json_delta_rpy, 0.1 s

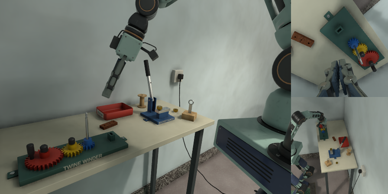R 279 447 181, 3 41 -91, -100 5 -1, 3. Camera -257 454 316, 93 -23 -27, -23 -97 5

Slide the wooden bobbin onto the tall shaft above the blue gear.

{"arm": {"position": {"x": 11.5, "y": -20.8, "z": -0.2}, "rotation": {"roll": 0.1, "pitch": -0.1, "yaw": 0.2}, "grip": 0.28}}
